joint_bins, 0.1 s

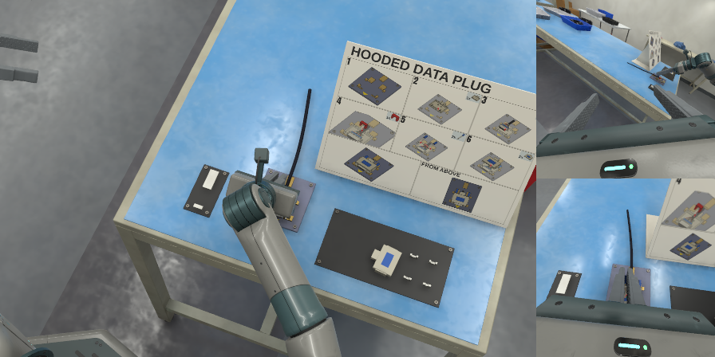R joints 55 38 -60 116 -142 79 47, 687 -143 799, 62 20 -76, 31 -95 0, 6. L joints 3 45 29 122 -86 76 -1, 532 378 936, 64 -67 -38, -53 -74 43, 128. Torso joints 587. Base. Camera 140 -539 2102, 36 28 -89, 62 -78 1

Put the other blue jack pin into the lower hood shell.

127 128 128 128 127 127 128 0 128 128 128 128 128 128 128 255 128 128 128 128
